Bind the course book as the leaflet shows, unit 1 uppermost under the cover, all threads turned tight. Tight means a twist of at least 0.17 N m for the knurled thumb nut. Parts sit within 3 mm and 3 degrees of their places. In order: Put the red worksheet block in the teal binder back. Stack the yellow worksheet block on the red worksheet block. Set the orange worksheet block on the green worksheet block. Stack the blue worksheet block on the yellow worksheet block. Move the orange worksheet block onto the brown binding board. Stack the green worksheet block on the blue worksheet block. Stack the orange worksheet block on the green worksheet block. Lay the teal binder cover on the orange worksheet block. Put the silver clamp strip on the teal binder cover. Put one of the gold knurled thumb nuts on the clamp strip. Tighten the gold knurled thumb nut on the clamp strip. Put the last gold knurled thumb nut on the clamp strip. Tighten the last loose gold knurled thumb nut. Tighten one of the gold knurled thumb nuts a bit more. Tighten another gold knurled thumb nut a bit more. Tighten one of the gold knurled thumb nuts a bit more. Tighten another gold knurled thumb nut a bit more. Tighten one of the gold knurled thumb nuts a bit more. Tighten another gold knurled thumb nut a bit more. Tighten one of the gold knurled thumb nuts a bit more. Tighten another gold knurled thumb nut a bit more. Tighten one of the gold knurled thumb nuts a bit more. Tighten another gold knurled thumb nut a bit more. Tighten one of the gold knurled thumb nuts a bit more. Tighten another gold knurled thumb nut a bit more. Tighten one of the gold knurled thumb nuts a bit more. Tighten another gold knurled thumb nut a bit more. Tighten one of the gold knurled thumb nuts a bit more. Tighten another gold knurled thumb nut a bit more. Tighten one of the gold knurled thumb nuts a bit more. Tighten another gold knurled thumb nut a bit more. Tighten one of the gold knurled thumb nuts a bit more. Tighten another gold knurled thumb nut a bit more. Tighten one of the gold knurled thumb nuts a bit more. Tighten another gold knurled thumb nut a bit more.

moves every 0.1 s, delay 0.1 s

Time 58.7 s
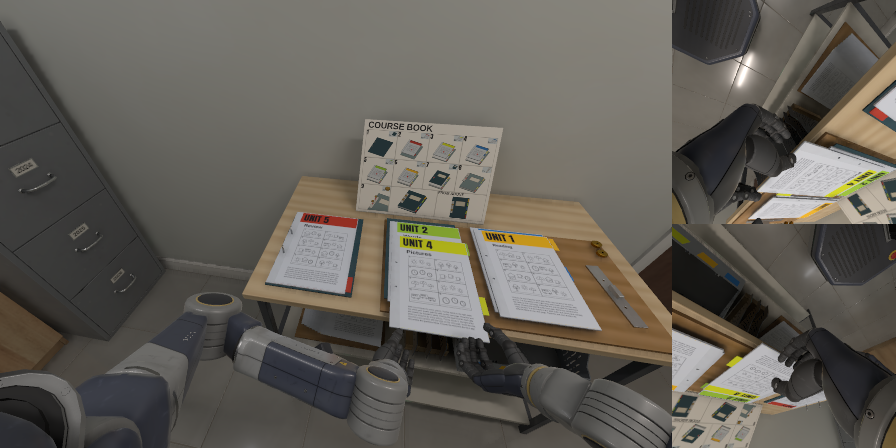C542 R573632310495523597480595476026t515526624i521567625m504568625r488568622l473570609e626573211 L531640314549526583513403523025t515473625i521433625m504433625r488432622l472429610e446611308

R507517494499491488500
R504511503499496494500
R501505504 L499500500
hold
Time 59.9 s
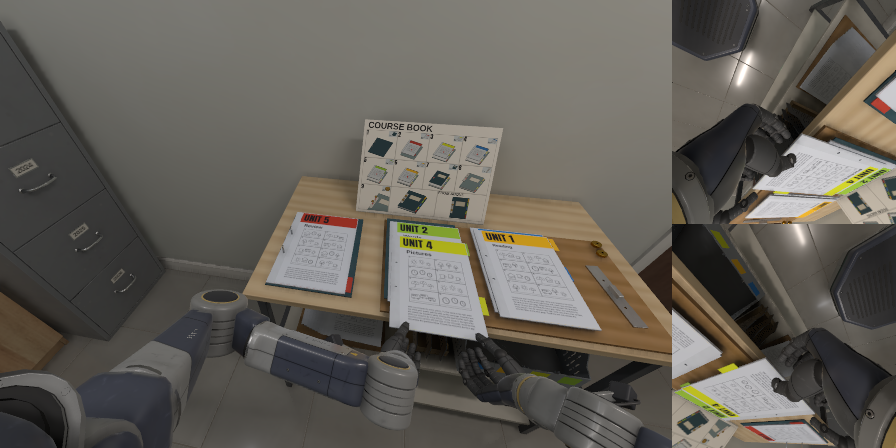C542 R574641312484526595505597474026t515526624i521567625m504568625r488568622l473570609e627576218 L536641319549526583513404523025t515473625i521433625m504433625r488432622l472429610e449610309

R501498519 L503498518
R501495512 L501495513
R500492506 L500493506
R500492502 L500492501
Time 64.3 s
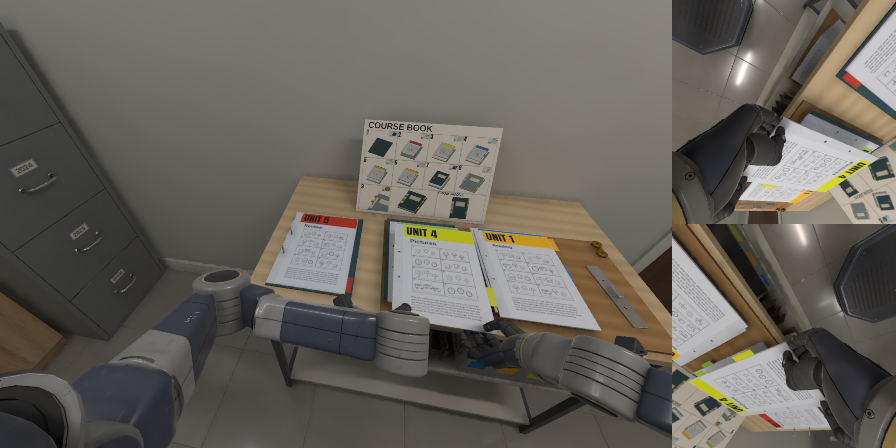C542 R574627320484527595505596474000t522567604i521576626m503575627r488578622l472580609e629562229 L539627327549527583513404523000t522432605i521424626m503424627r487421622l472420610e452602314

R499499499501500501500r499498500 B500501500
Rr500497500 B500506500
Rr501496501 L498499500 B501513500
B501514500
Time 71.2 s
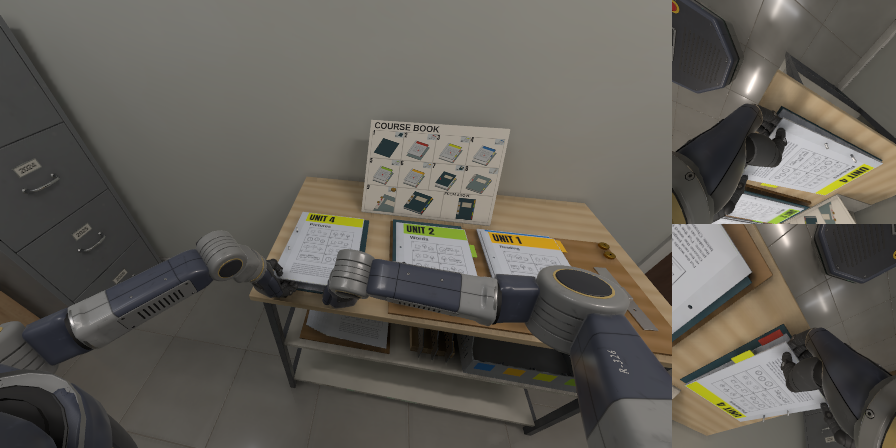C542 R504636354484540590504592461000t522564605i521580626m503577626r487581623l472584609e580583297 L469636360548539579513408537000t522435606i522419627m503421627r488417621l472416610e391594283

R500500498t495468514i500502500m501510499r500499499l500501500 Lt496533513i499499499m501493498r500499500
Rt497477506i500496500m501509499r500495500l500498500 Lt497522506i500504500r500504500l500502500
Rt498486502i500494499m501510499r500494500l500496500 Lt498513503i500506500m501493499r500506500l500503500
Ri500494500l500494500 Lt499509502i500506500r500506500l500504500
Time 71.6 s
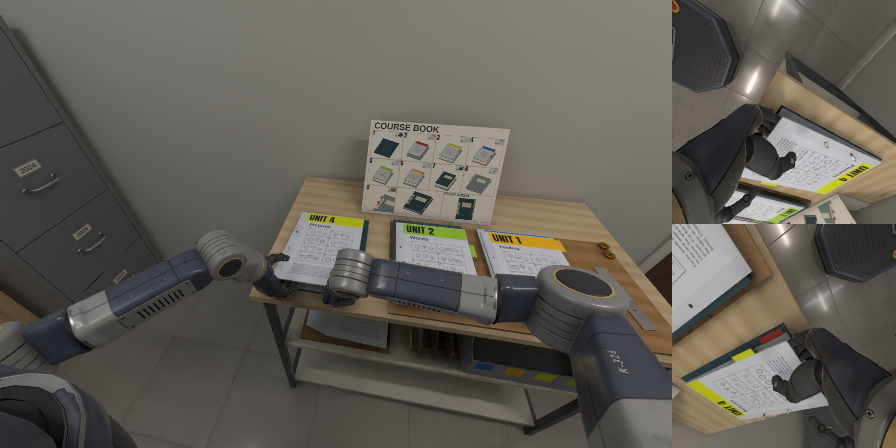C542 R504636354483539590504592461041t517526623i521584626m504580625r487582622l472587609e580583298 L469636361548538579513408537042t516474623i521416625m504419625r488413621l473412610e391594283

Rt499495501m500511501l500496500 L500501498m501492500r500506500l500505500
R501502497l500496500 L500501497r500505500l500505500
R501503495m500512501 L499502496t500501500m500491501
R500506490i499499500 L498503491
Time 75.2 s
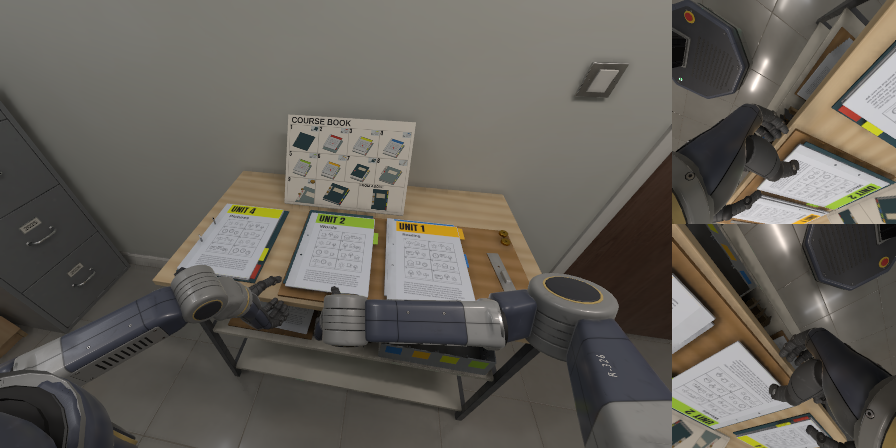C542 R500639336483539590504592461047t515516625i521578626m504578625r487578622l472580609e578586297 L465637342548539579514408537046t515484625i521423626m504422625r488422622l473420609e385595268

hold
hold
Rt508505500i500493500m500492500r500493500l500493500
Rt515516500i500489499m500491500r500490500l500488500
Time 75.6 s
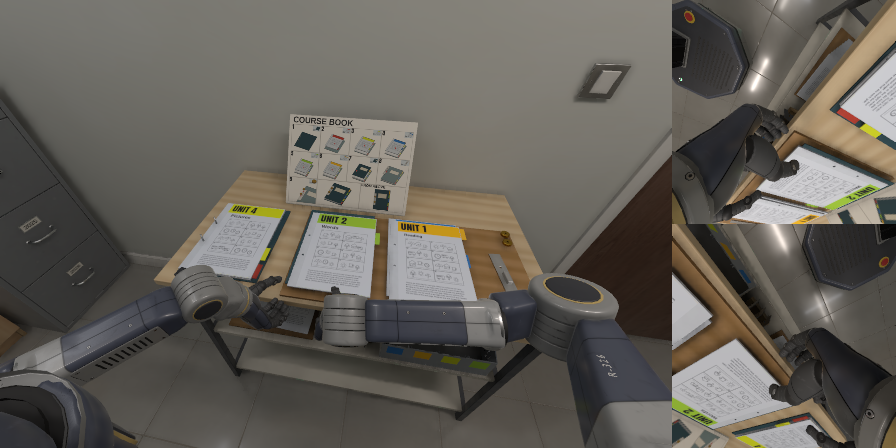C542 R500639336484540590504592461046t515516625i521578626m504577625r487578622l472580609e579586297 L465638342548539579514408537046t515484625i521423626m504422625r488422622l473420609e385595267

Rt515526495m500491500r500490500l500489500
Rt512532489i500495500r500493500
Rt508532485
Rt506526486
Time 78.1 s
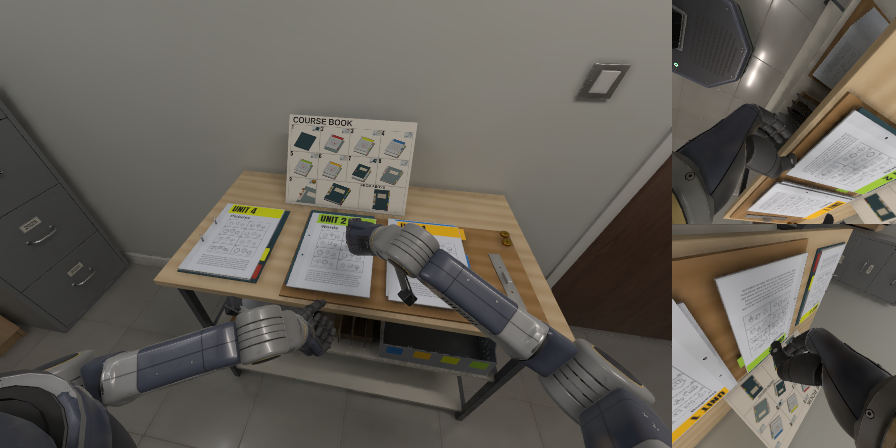C542 R524616371535545582408532522000t548569602i521567626m504567625r487566622l472568609e589605281 L493639330548534581514406531025t515473624i521432626m504433626r488432622l472430609e402610281

R529496527503523526500 L525502487501500500500
R530499526503523526500t502501499 L526501488502500500500e527516509
R530501525503522527500 L526501488
R530503525503521527500t502501499 L525501488502500500500
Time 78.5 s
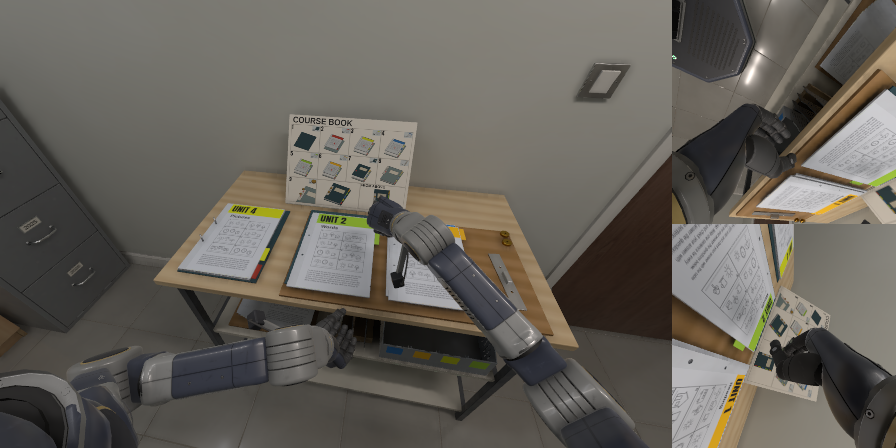C542 R539616384541560569419489558000t550570601i521567626m504567625r487566622l472568609e583614277 L506640324548532582514405529025t515473624i521432626m504433626r488432622l472430609e416618287

R530506524503521528500 L525501488502500500500
R531509523504521528500t502500499 L525500488502500499500
R531512523504520528500t503500499 L525501487502500499500
R532515522504520528500t503500498 L525501487502500500500e529510501
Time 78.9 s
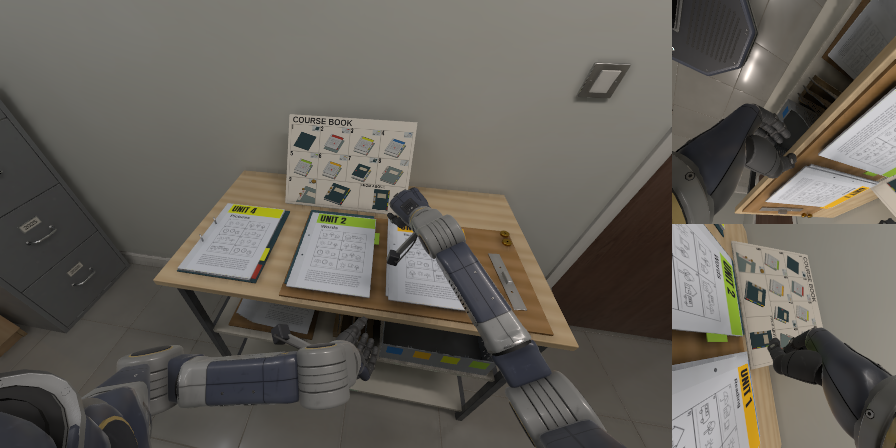C542 R553621395533573560453458577000t553570600i521567626m504567625r487566622l473568609e577618276 L517640319548529583513404526025t515473624i521432626m504433626r488432622l472430609e428622290

R534518521504521528500l501500500 L525501488502500500500
R534522520504521527500t502500498 L525501488
R530526517504518525500t502500499l502500500 L522501489501500500500
R524528514503515521500t502500499l502500499 L518501490502500500500
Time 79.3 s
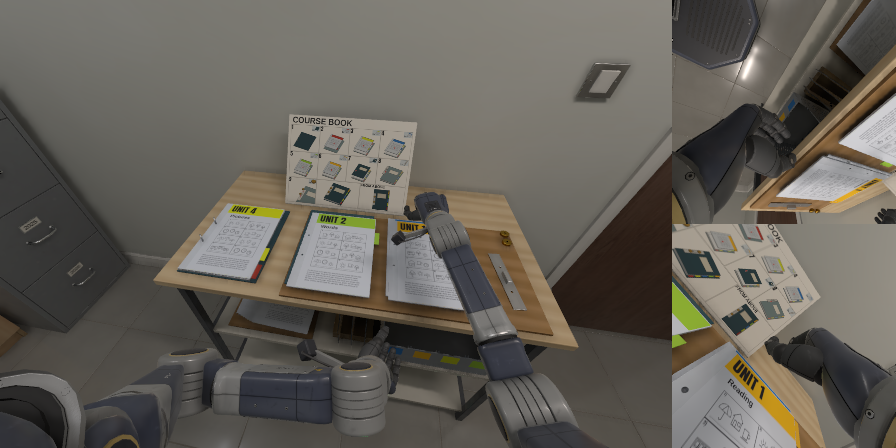C542 R566630403520581556493444583000t555571598i521567626m504567625r487566622l473568609e571619277 L526641314548528583513404524025t515473624i521432626m504433626r488432622l472430609e438625290

R514523508502509512500t502501499 L512500493
R504516502501504505500t502501499 L507500495
R500507500t502501499 L504499498
R499501499t503500498l502500500 L501499499
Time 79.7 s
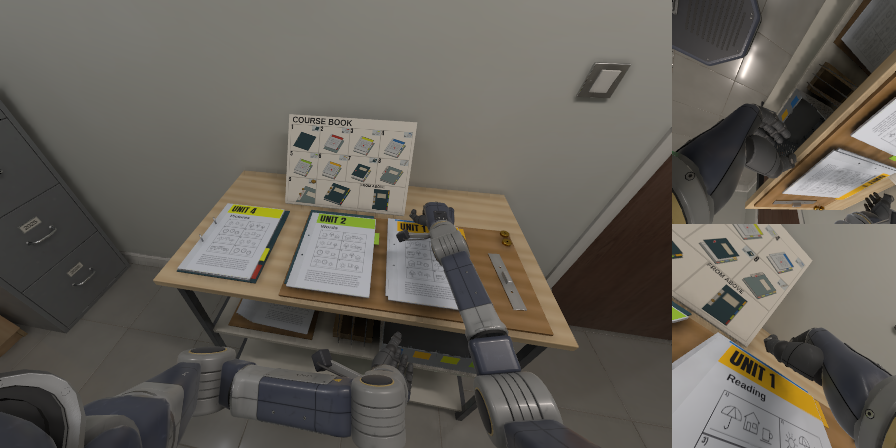C542 R571639406513582556513443581000t559571597i521567626m504567625r487566622l473568609e566619278 L531641312548526584513404523025t515473624i521432626m504433626r488432622l472430609e445625291

Rt504499499
R500499499t504499499
Rt504499499
Rt505499499
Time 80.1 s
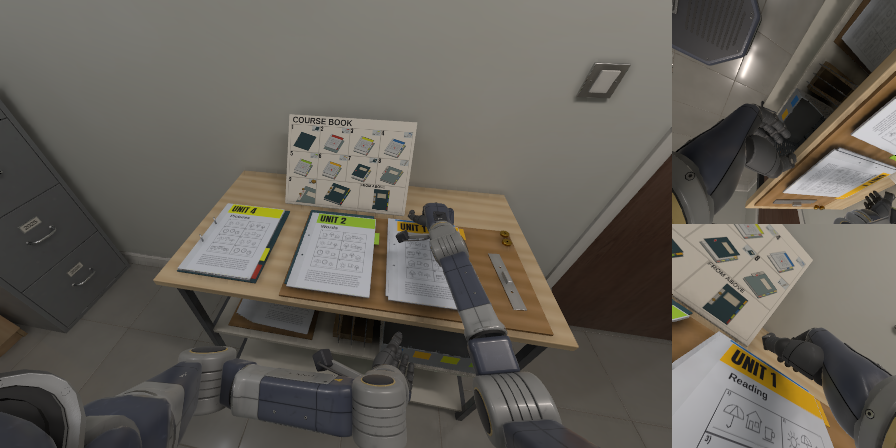C542 R571639406513582556512443581000t563570595i521567626m504567625r487566622l473568609e566619278 L531641312548526584513404523025t515473624i521432626m504433626r488432622l472430609e445625291

R499498499t505498499 L499500499
R498498500t505498499
Rt505498499 L499500500
Rt504499499
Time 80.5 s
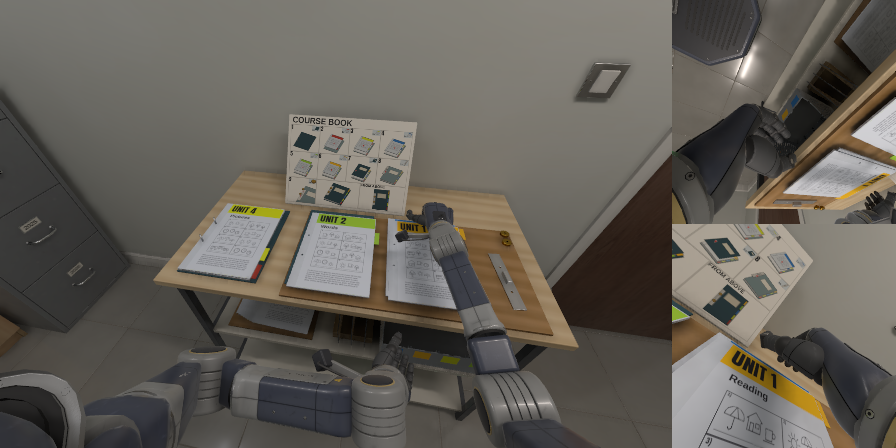C542 R570639406513582556512443581000t569569594i521567626m504567625r487566622l473568609e566619278 L531641312548526584513404523025t515473624i521432626m504433626r488432622l472430609e445625291

Rt504499499
Rt504500499
R500502498
R499507498t503500499
R498510498t503500499
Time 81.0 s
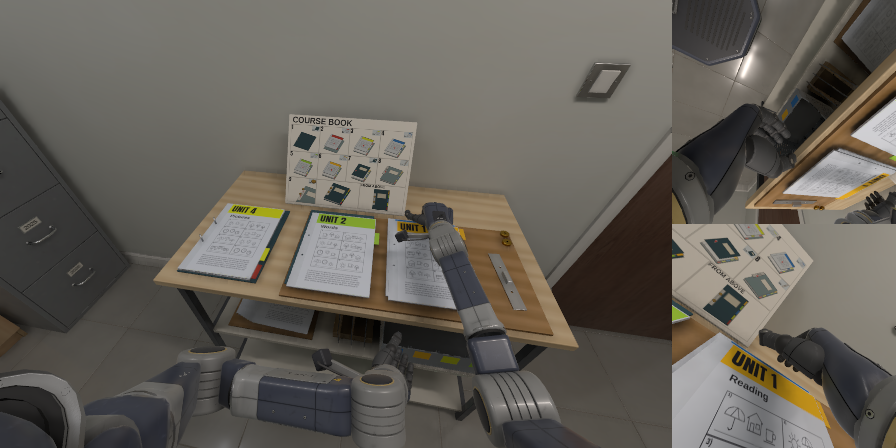C542 R570640406513582556512443581000t575568593i521567626m504567625r487566622l473568609e565619278 L531641312548526584513404523025t515473624i521432626m504433626r488432622l472430609e445625291

R498509498t502500498
R498507495t501501498
R498502491t500502498
R498500486t499503498i499500500m499500500
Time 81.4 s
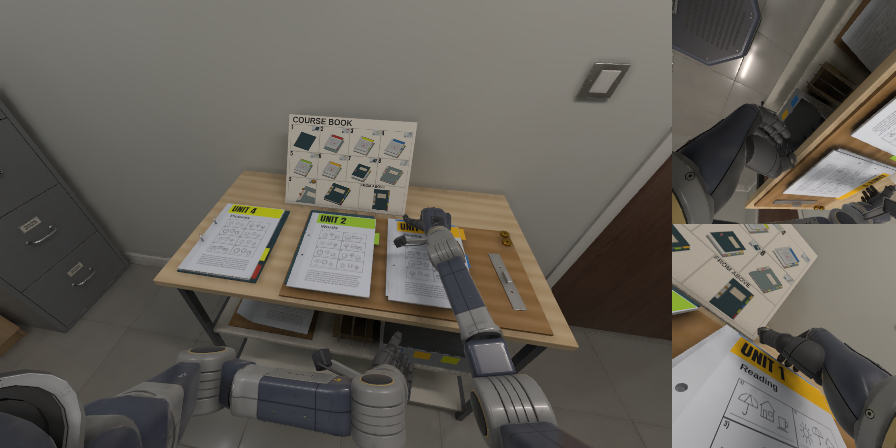C542 R570644405513582556512443581000t577568591i521568626m504568625r487566622l473568609e565621276 L531641312548526584513404523025t515473624i521432626m504433626r488432622l472430609e445625291

R496500479t499503498i499498499
R495500473t499502498e505515478
R496500472t500502497i499496498m500498499e504515476
R496501474500499500500i500497498m500497499
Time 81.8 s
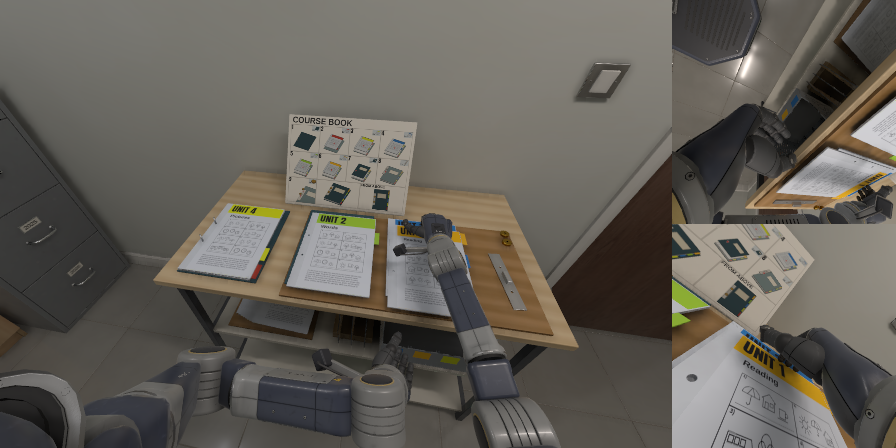C542 R568643396513582556512443581000t576572588i521567625m503568625r487566622l473568609e566627267 L531641312548526584513404523025t515473624i521432626m504433626r488432622l472430609e445625291

R496501478t500502498i501497499m501497499
R497500484i501499501
Rt499500500i501499501
Rt499499501i501499501m501498500
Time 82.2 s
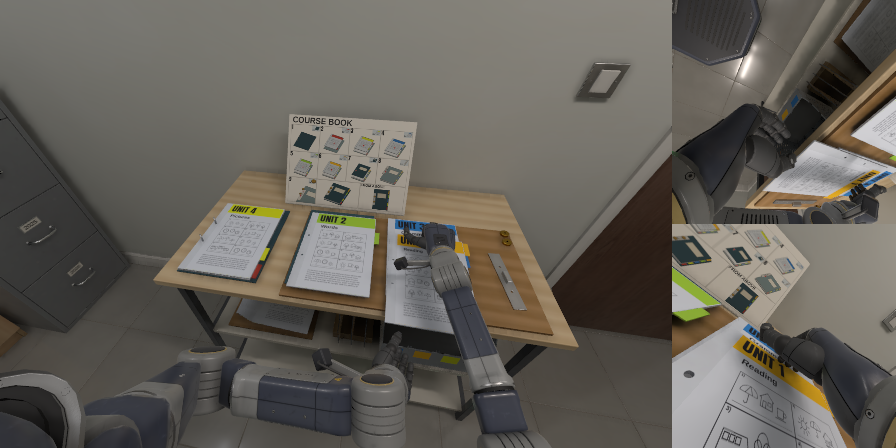C542 R567643388513582556512442581000t576574586i521566625m504567625r487566622l473568609e565631261 L531641312548526584513404523025t515473624i521432626m504433626r488432622l472430609e445625291

Rt498498502i501500501m500498500
Ri500501501
Rt498499502i499503501m499499500e504498501
Ri498504501m498500500e512496502
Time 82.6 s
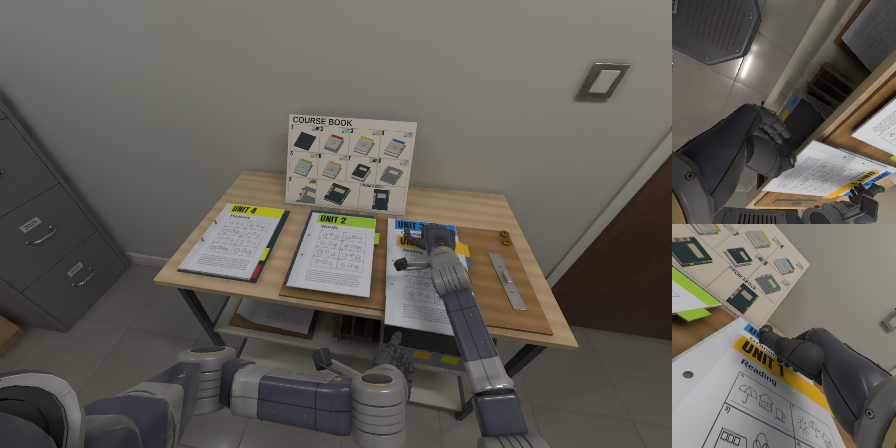C542 R567643388512582556512442581000t574572587i522566626m504567626r487566622l473568609e565631261 L531641313548526584513403523025t515473624i521432626m504433626r488432622l472430609e445625291

Rt499499501i498505500e518495503
Rt499499501i498503499m499501499e520494503
Rt500499501i500502499m501501499e520493503
Ri501498499m502501499e520491504
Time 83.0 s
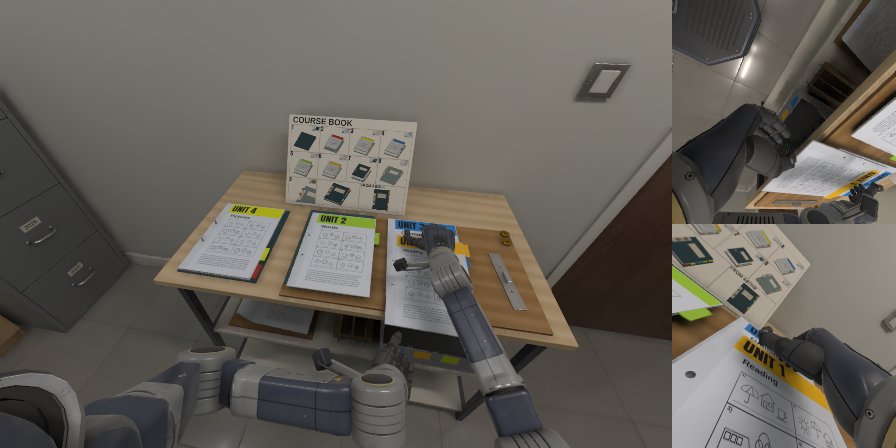C542 R567643388513582556512442581000t573571589i519571626m503568625r487566622l473568609e572629261 L531641313548526584513404523025t515473624i521432626m504433626r488432622l472430609e445625291

Ri502497500m503501501e521490505
Rt501500500i501497500m503500502e522489506
Ri501496500m501499502e522487506
Rt501500499i500495499m499498501e521485507
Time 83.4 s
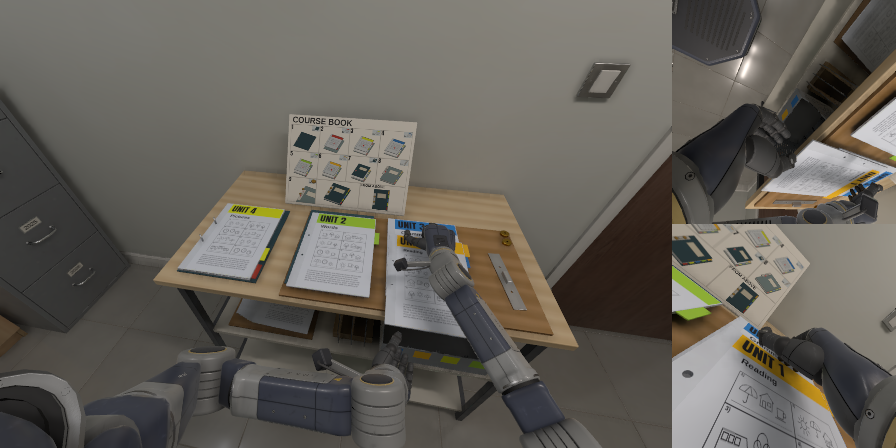C542 R567643388513582556512442581000t574570589i521568625m506568626r487566622l473568609e583624263 L531641312548526584513404523025t515473624i521432626m504433626r488432622l472430609e445625291

Rt501500499i500494499m497497500e521484508
Rt501500499i500495500m497496499e521482509 L499500499
Rm497496498e520480510
Ri500498500m498497497e519479511
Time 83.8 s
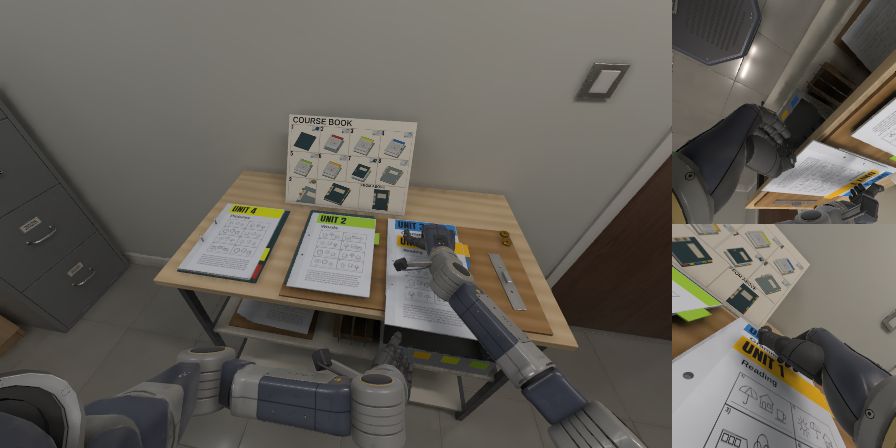C542 R567643388513581557512442581000t575571588i521565626m502566626r487566622l473568609e592616266 L531641312548526584513404523025t515473624i521432626m504433626r488432622l472430609e444625291

Ri499500500m500499497e512485508
R500501499i499502499m502500497
Ri499503499m504501499
Ri499504499m504502502
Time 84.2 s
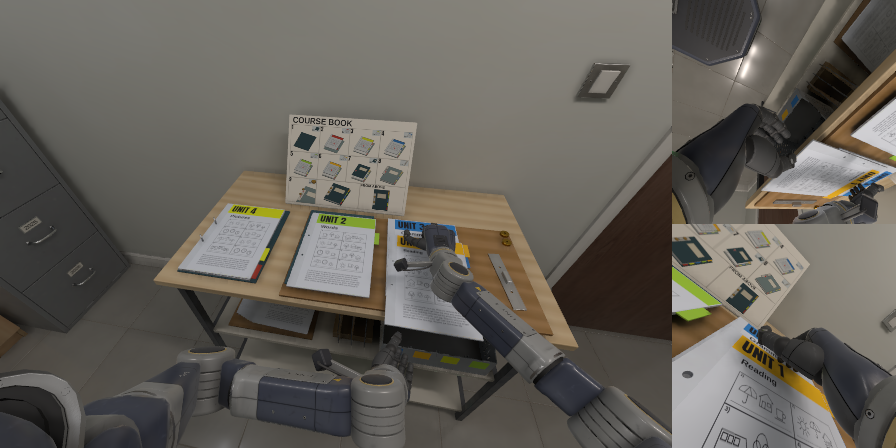C542 R567643388513582556512442581000t575571588i521567625m503566623r487566622l473568609e595613268 L531641312548526584513403523025t515473624i521432626m504433626r488432622l472430609e444625291

Rt499500501m504501503
Ri501501500m502498502
Ri501498501m499498503e493507498
Rm496498502e485516494
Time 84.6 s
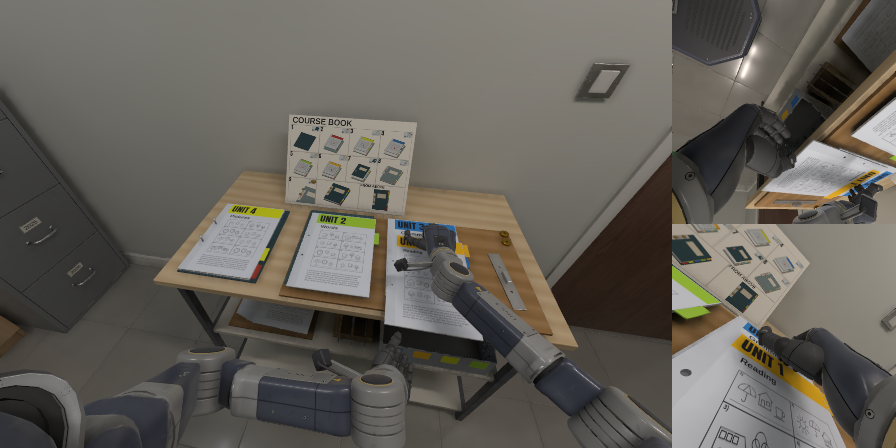C542 R567644388513582556512442581000t574571589i521569625m507567625r487566622l473568609e595613268 L531641312548526584513404523025t515473624i521432626m504433626r488432622l472430609e444625291

Re480520493
Ri500499500m496500500e479519493
Rm497500498e479517494
Rt501500500m498502498e478515494
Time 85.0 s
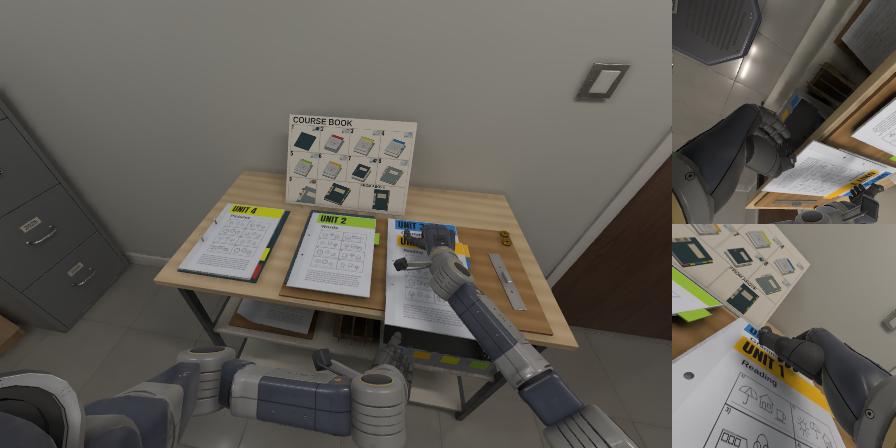C542 R567643388512582556511443581000t574570589i521568626m502567626r487566622l473568609e586621264 L531641312548526584513404523025t515473624i521432626m504433626r488432622l472430609e445625291

R500501499i500499500m501504498e478514495
Rm504502498e478512496
Rt501500500m504500500e478511497
Ri500498499m502498501e479509497
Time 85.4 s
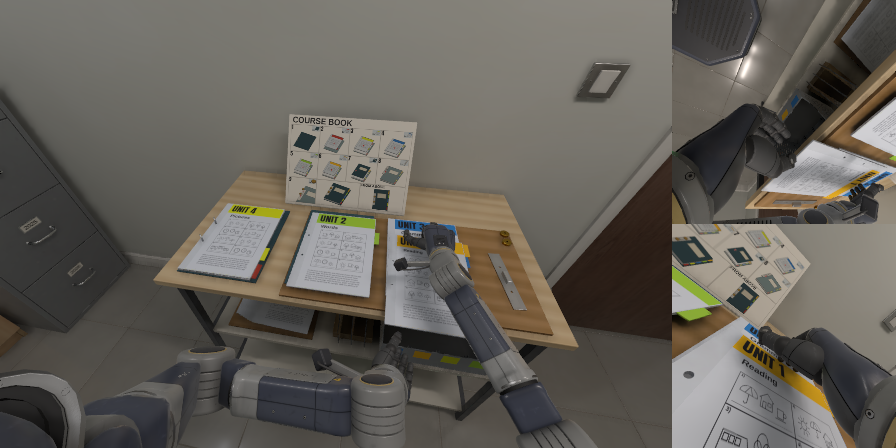C542 R567643388512582556512443581000t575570589i521568626m505570624r487566622l473568609e577627262 L531641312548526584513404523025t515473624i521432626m504433626r488432622l472430609e444625291

Ri500497499e479508498
Rt501500500m499498501e479506498
R500497498500500499500t496483515i500496500m499500500r500498500l499500500
R500491498500499497500t478459530l499498500e496501501
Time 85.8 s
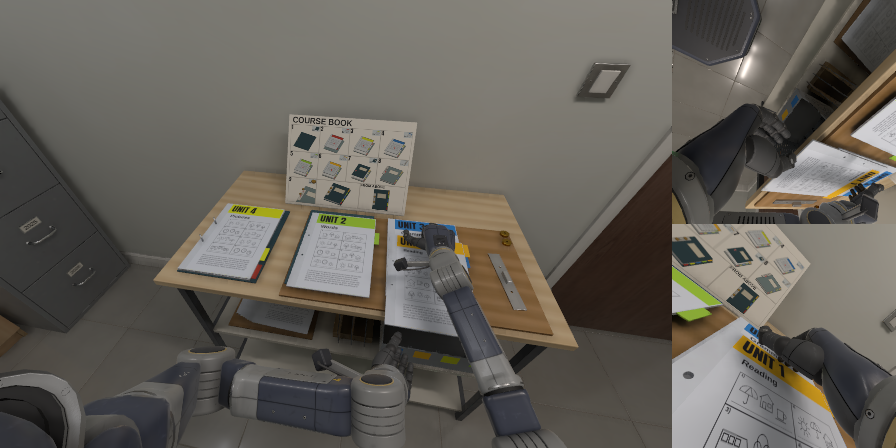C542 R567643388513582556511443581000t576567593i521566625m504568625r487565622l473568609e570629261 L531641312548526584513404523025t515473624i521432626m504433626r488432622l472430609e445625291

R499481494499495492500t448442532i500497499
R496471485498488484500t447455520r500504500l500502500 L499499500
R496470476497483476500t462473508i500499500m500499500
R495472471497480472500t483490501i500499500
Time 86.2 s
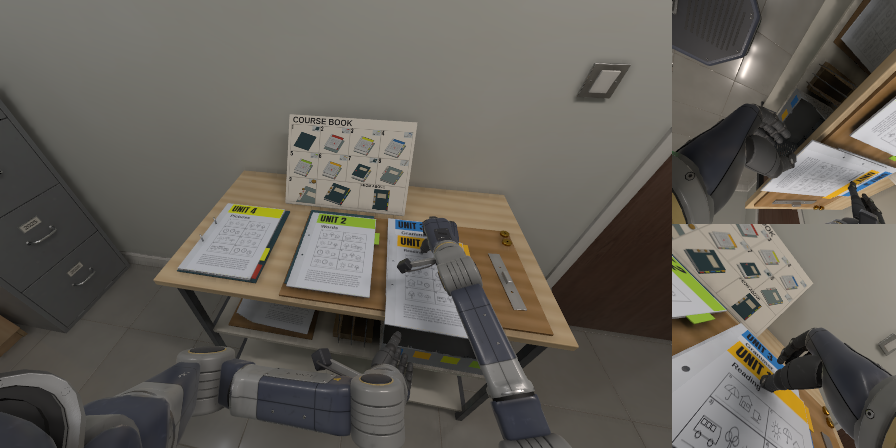C542 R566632382522579557486445582038t522512626i521563624m504568625r487567622l472568609e575629259 L531641313548526584513404523025t515473624i521432626m504433626r488432622l472430609e444625291

R494474468497479470500t494501499i500498499m500499499 L500500500
R493478467497478470500t497490499i500504501m500500501 L499499500
R494482466496478470500t498498498i500505501 L499499500500501500500
R496486465496478470500t499508499e530490486 L499500500
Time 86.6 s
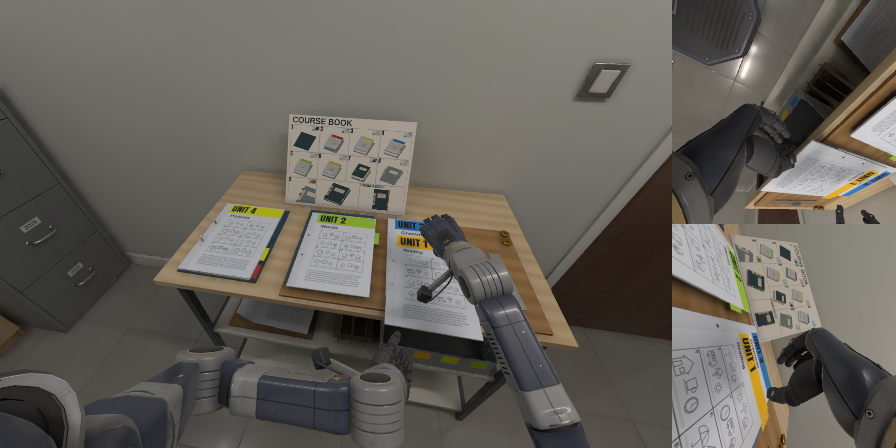C542 R564622368536569563440466572045t515506625i521566625m504568626r487568622l473569609e585627252 L530641313548526584513404523025t515473624i521432626m504433626r488432622l472430609e444625291

R498490464497478470500e531488484 L499500500
R499493464497478470500t500516500m500500499 L499500500
R500495464497478470500t501514498i500494499m500496498 L499499500
R501497464498478470500t500503500i500501500m500500499 L499499500
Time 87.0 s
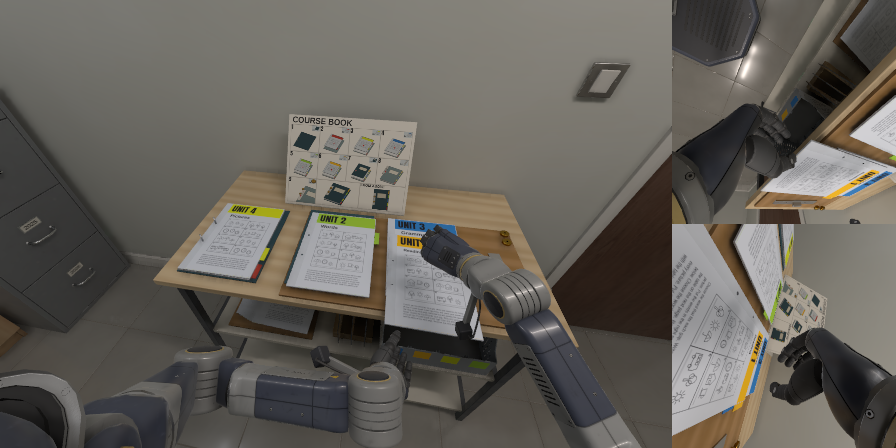C542 R563618354542553574412502548027t515524624i521566625m504567625r487568622l473569609e598622244 L530641313549526583513404523025t515473624i521432626m504433626r488432622l472430609e443625292

R501499463499478471500t500504500i500499500m500499500
R502502463499478471500t501512498i500496499m500498500 L499500500
R504505464499478471500t500501500i500501500m500501500 L499500501
R505508464499477471500m500502501
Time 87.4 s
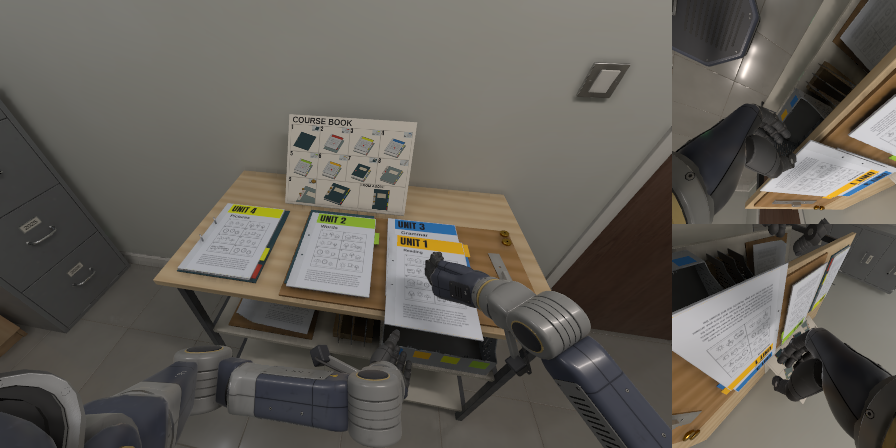C542 R564619339535536586411542518016t516532623i521563624m504565625r487568622l473569609e610613233 L530641314549526583513404523025t515473624i521432626m504433626r488432622l472430609e443625292

R506511464499477470500e529461473
R508513464499478470500 L499499500
R509515464499478471500
R510517464499477471500 L498500500
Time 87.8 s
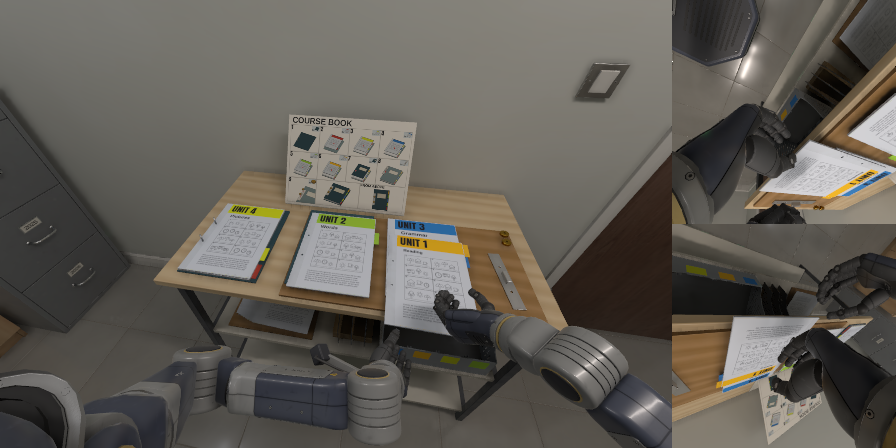C542 R567624324517525595437577491026t515526624i521567625m504567626r487568622l473569609e620596220 L530641314549526583513404523025t515473624i521432626m504433626r488432622l472430609e443625292

R511519465499477471500
R512522466499478471500 L499500500500501500500
R513524469499479472500 L499499500
R512525474499481475500e501480485
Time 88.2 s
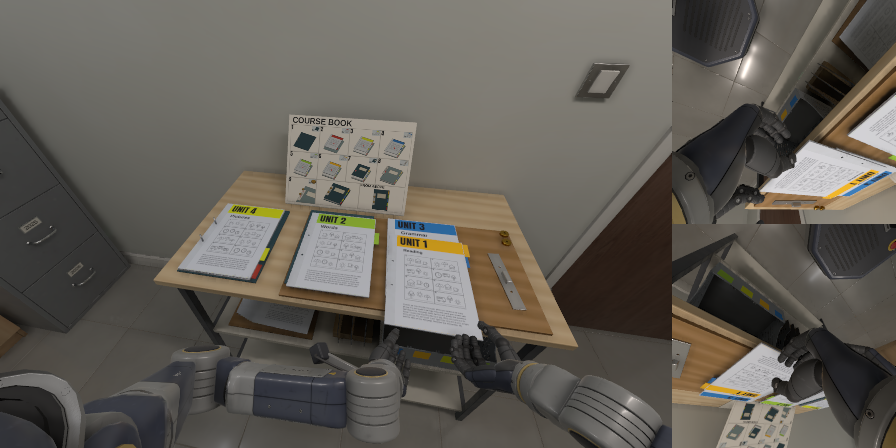C542 R571633309494523597482595476026t515526624i521567625m504567626r487568622l473569609e624579210 L530641315549526583514404523025t515473624i521432626m504433626r488432622l472430609e442625292

R510523483500485481500 L498500500
R506517496500491489500 L498500500
R503509503
R500503503499500499500
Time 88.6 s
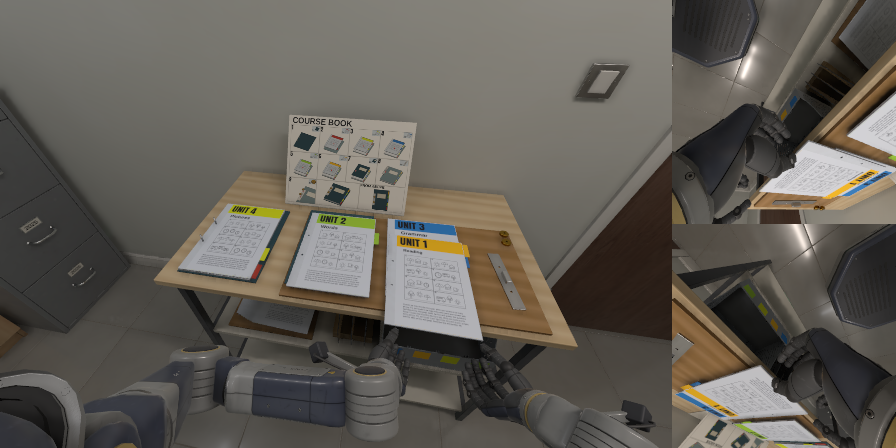C542 R574641306484525595504597475026t515526624i521567625m504567626r487568622l473569609e624577208 L530641315549526583514404523025t515473624i521432626m504433626r488432622l472430609e442625292

hold
R499499499500500500500
hold
hold
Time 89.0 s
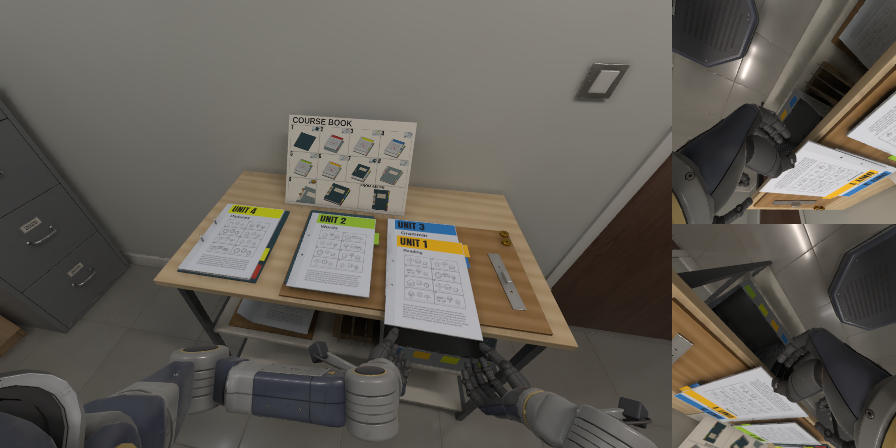C542 R574641306484526595504597474026t515526624i521567625m504567626r487568622l473569609e624578209 L530641315549526583514404523025t515473624i521432626m504433626r488432622l472430609e442625292

hold
hold
R499500500
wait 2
R494500508 L506500507
R490500517 L513500514
R490500523 L515500519
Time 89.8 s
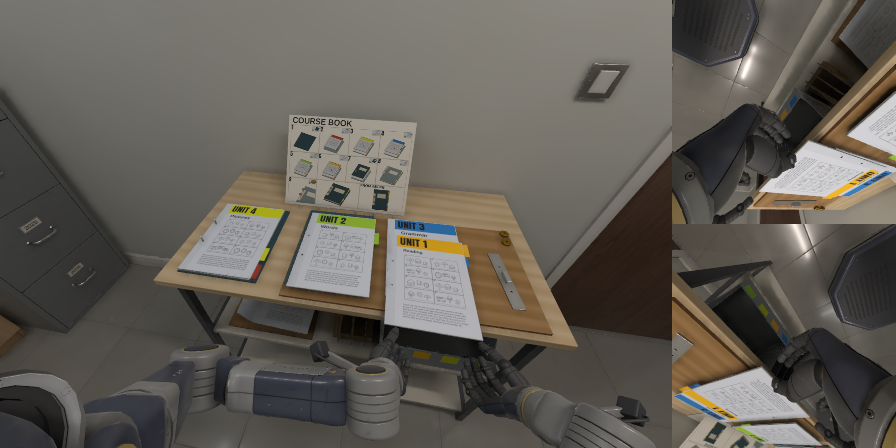C541 R574642308485526595504597474026t515526624i521567625m504567626r487568622l473569609e625579212 L531641316549526583514404523025t515473624i521432626m504433626r488432622l472430609e443625293

R493499524e502511528 L512500520
R497498522e501507523 L508499520
R501497519 L504498519
R502495513 L501495513
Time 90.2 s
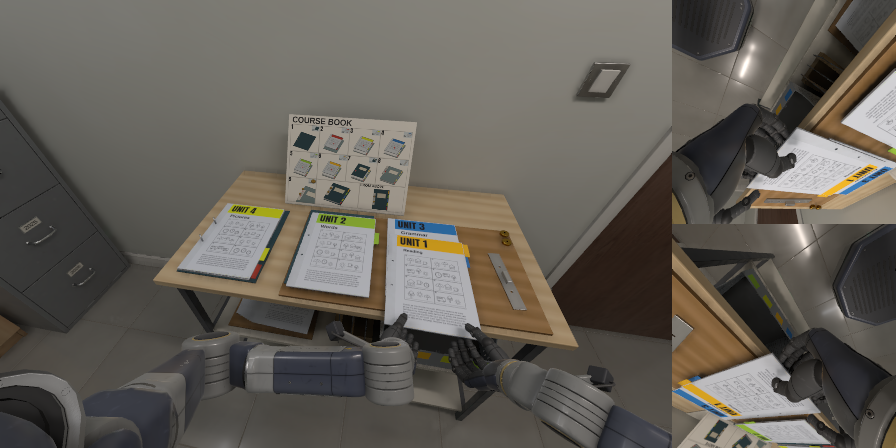C542 R571642318485526595504597474026t515526624i521567625m504567626r487568622l473569609e626583223 L536641324549527583514404523025t515473624i521432626m504433626r488432622l472430609e447622297

R501493507 L500493507
R500492503 L500492502
R499492501 L499492501
R499495499 L499495500
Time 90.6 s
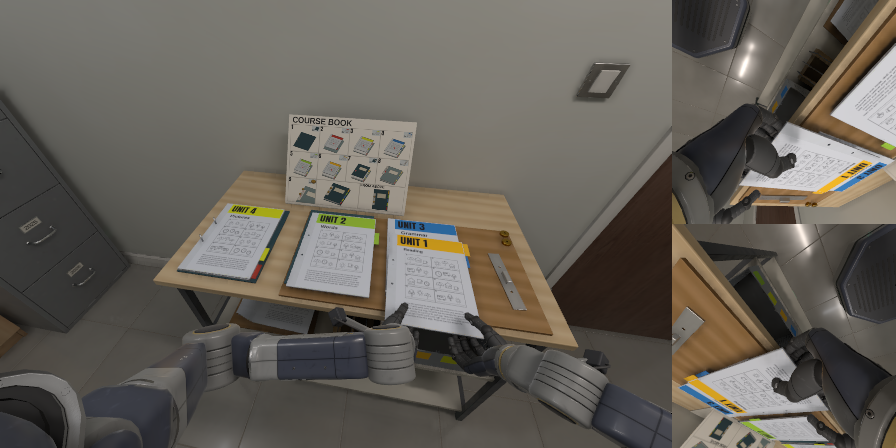C542 R572639322485526595504597474026t515526624i521567625m504567626r487568622l473569609e626581227 L537639329549527583514404523026t515473624i521432626m504432626r488432622l472430609e447620299

hold
L499499499
Li500501500
hold
Li500501499
Lt501486500i500499500m500501499r500490500l500490500
Lt504474493i500499500
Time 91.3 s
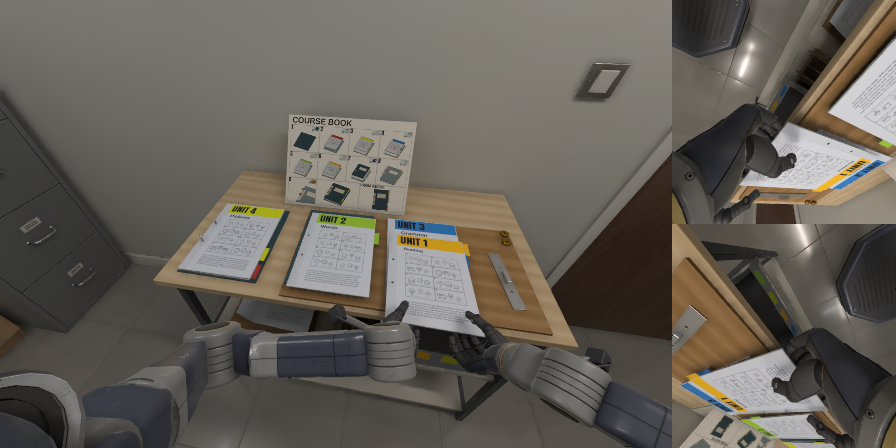C542 R572638322485526595504597474026t515526624i521567625m504567626r487568622l473569609e627580227 L537638329549526583514404523026t515473624i521432625m504432626r488431622l472430610e447620299

Lt506467484m500499499
Lt506468481i500501500m500501500
Lt506473477
Lt505476474i500505499m501505500
